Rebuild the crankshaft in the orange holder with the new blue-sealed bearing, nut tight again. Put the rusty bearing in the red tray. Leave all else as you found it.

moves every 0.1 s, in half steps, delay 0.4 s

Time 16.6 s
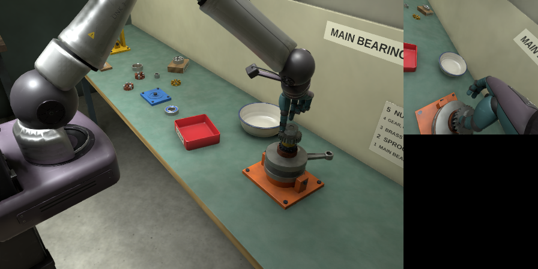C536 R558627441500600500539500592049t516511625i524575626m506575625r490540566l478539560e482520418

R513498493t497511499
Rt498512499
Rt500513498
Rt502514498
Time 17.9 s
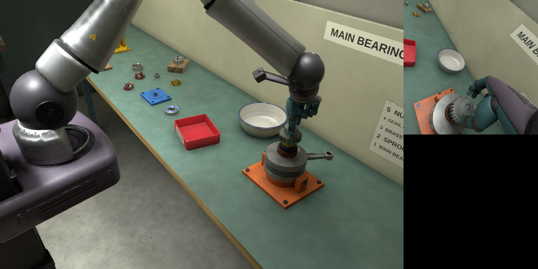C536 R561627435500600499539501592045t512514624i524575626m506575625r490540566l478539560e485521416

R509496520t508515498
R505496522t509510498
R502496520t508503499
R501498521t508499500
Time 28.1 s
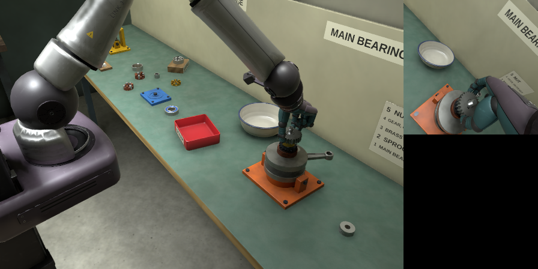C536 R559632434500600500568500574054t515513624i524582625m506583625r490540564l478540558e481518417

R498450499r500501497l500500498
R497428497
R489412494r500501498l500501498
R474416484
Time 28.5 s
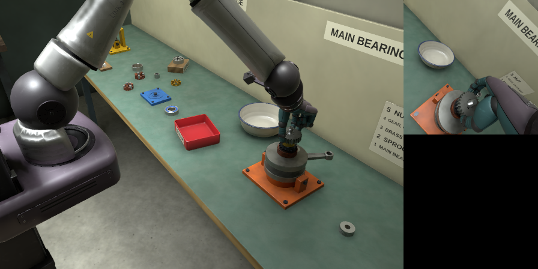C536 R559632434500600500568500574053t515513624i524581625m506583625r490540561l479540555e481518418

R447442467r500501498
R421476451
R400508439
R397536437
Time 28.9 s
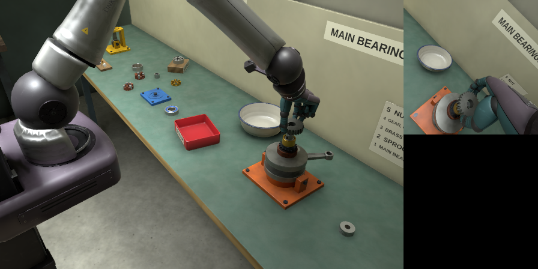C536 R559622433500600500568500574053t515513624i524581625m506583625r490541558l479541553e476514417

R404564443
R418588449
R430604456
R438612462
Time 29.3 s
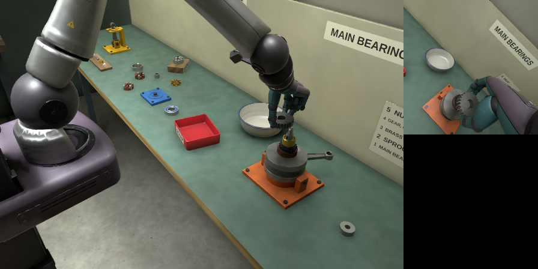C536 R548616427501600500568500574053t515513624i524581625m506583625r490542556l478541552e467506412

R445618466
R453622469
R463626475
R473624483
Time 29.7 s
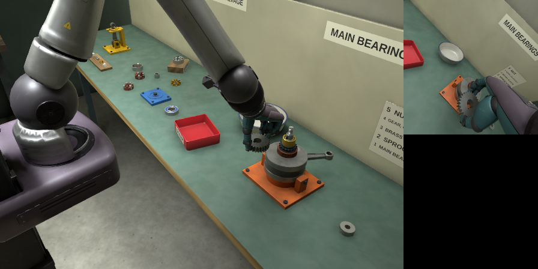C536 R533629418500600500568500573053t515514624i524581625m506583625r490542556l478541552e469506409

R482616488
R488598493
R494570495
R496544499t501524496i499489499m500487498
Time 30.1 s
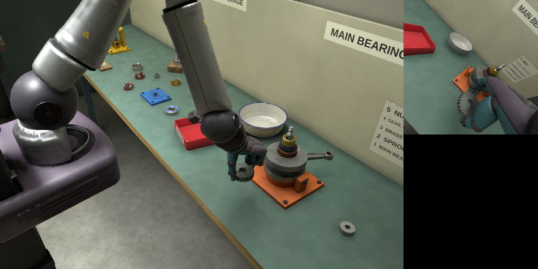C536 R525650413500600500568500574053t515514624i524581625m506583625r490542556l478541552e484518412

R498522499t500506500i500497500m500497500
Rt500498500i500502500m500501500
Rt500497500i500504500m500503500
R498500499t500493500i500507500m500507500r500500501l500500501
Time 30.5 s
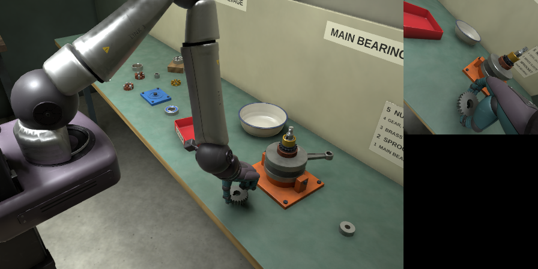C536 R523668412500600500568500574053t515514624i524581625m506583625r490542556l478541552e496534415

Rt500493500m500507500r500499504
Rt500496500i499501500m500502500l500498505
Rt500501500m500497500r500499507l500499504
Ri500498500l500499502
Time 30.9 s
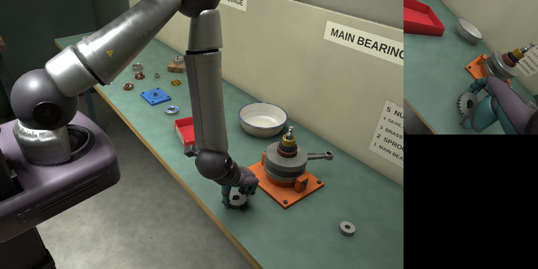C536 R523671412500600500568500574059t515511625i524584625m506585625r490542556l478541552e497537416

R498498499i500499500r500499504l500500502
hold
R497498500r500500501
R497498500l501500502
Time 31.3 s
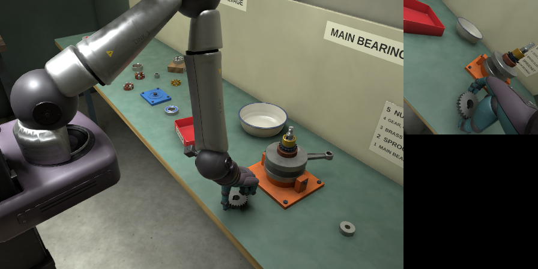C536 R523671412500600500568500574069t515505625i524588626m506590625r490541560l478540555e497537416

hold
hold
R498474499e485478503
R500446500
R502408501
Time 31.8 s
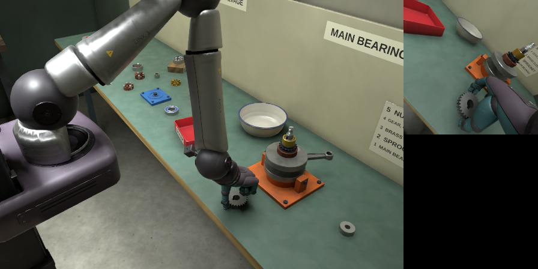C536 R523671412500600500568500574065t515507625i524587626m506587625r491540565l478540558e497537416

R505384504t500505500i500495500m500494500
R514368509t500511500i500489500m500489500
R524366514t500501500i500500499m500499500
R538370523t500510499i500496500m500495499r500500499
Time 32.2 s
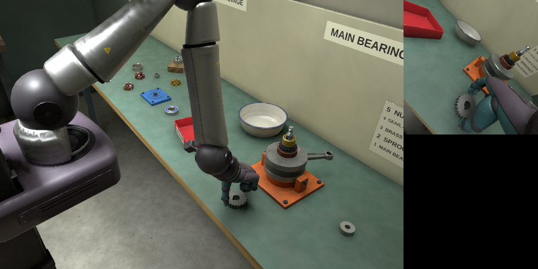C536 R523666412500600500568500574065t515507625i524587626m506587625r491540566l479540559e495534416

R550374527t500503500i500496500m500496500r500500501e411428477
R560380533i500495500m500495500
R568386540t500504500m500498500
R580402547t501519496i499492499m500492498r499500498l500500499
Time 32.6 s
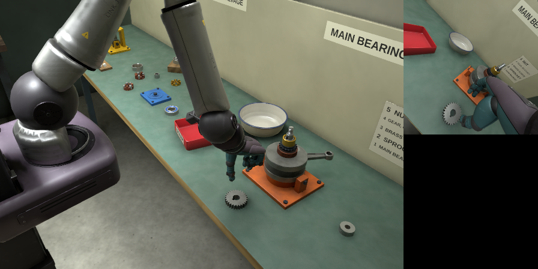C536 R526645414500600500568500574053t515513625i524581625m506581626r491540566l479540559e481515411

R592422554t500506499i500496500m500496499r499500499l500499500
R602450562t500495500i500501500m500502500
R603476563r500500501l500500501
R585510551
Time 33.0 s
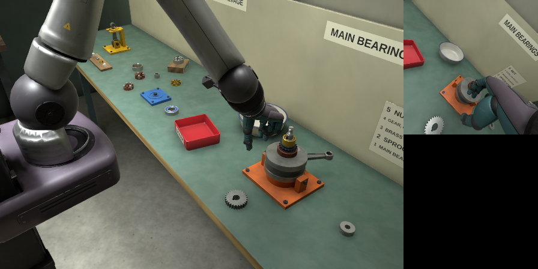C536 R536625420500600500568500574042t515519624i524576625m506575625r491540566l479540559e468505407

R559542535m500501501
R529570518
R512584507
R503582500
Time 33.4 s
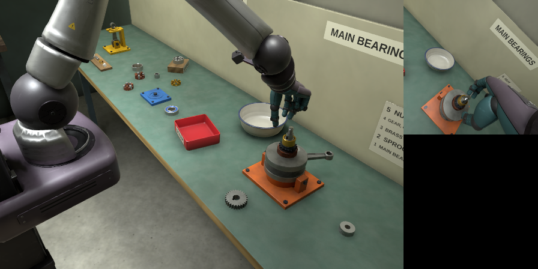C536 R553617430500600500568500574041t515519624i523575625m506575625r490540566l479539559e469507412

R500570497t500506500i500495500m500494499
R498546499t500511500i500489500m500488499
R497524497i500489500m500490500
Rt500506499i500499500m500498499r500500499l500500499
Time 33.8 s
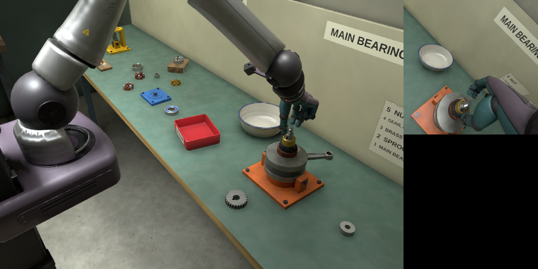C536 R559628434500600500568500574043t515518624i523576625m506576626r490540566l478539560e478515416

R497504497t502519494i499496498m499493496r500500497l500500498
Rt503531488i498489496m499486493l501500497
Rt503531488i498487496m499484494r500500497
Rt503532488i498483495m500481493r500500497l501501498
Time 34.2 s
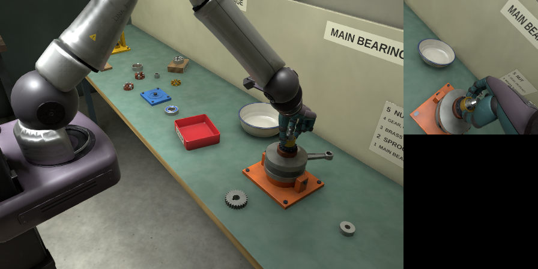C536 R559636434500600500568500574030t515524625i524568626m506569626r490540566l478539559e483520417

Rr500500497l501501498
R498488499r500500497l500500498
R498468499t502532487i498485495r500500497l500500498
R498438499t502530489i498486496m500483494l500500498
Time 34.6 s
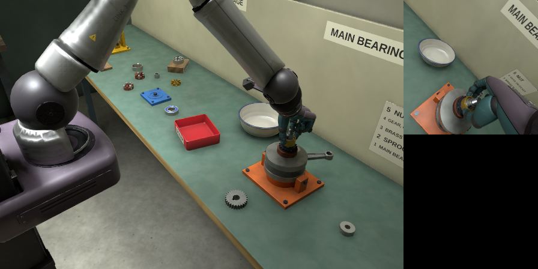C536 R559636433500600500568500574027t516527623i523569625m505570624r490540563l479539557e483520417

R497412500t501522493i499490498m500487496r500501497l500501498
R501400493t501524492i499489497m500486495l500501498
R505406481t502528490i498487496m499484494
R515430456t502531488i498485495m499482493r500501499l500501499
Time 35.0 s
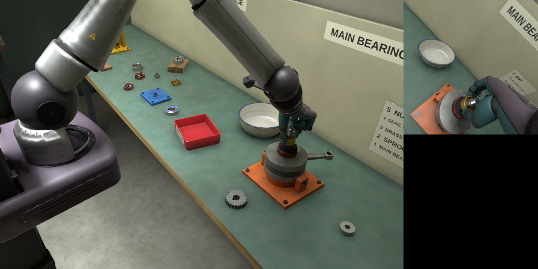C536 R559634434500600500568500574027t516527624i523568625m506569625r490540559l479540554e482519417

R528464425t502533487r500502499
R536498401m500482493e539512462
R542526387
R540550393
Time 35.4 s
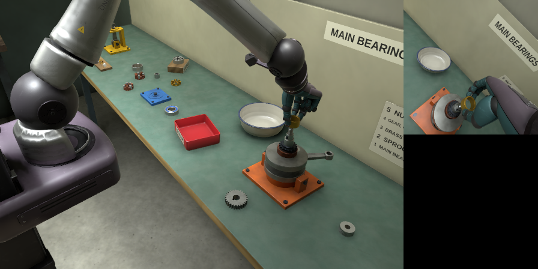C536 R560618432500600500568500574027t516527624i524568625m506570625r490541557l478541552e475513416

R534574404
R529594420
R524606432
R521612440
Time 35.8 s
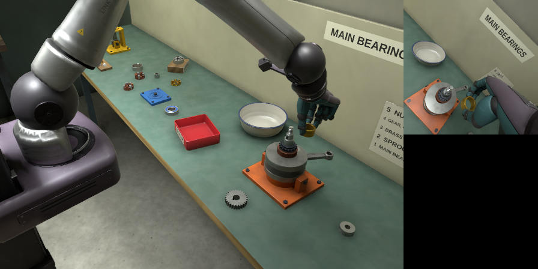C536 R566618416500600500568500574027t515527624i524568625m506569625r490542556l478542551e479513411

R518616445
R514620454
R509624466
R505620478e549582468
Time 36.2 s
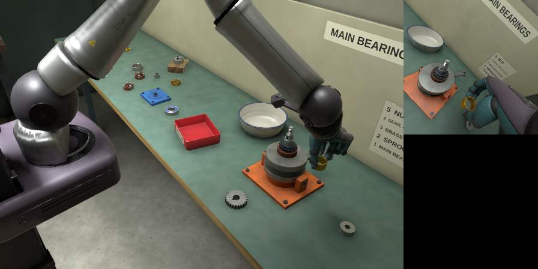C536 R571634403500600500568500574027t515527624i524568625m506569625r490542556l478542551e492523404

R501610486
R499586492
R498558496
R498532499t501517495i499492498m500490497
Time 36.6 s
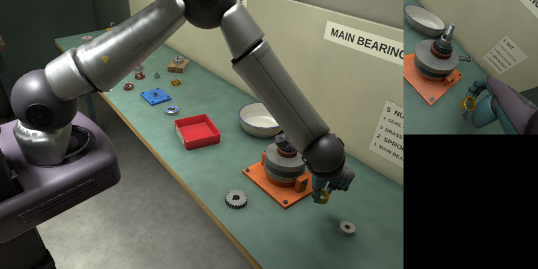C536 R574652396500600500568500574027t515527624i524568625m506569625r490542556l478542551e502537399

R497516500t500501500i500499500m500499500
Rt500498500i500502500m500502500
Rt500497500i500504500m500504500
R497500500t500497500i500504500m500504500
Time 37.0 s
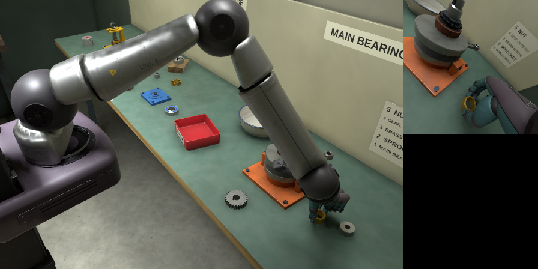C536 R574669394500600500568500574027t515527624i524568625m506569625r490542556l478542551e508548395

Ri500503500
Rt500497500i500501500m500500499r500499502l500499502
Rm500499500r500499504l501498503
R498494499t500493500i500506500m501505500r500497505l501498506
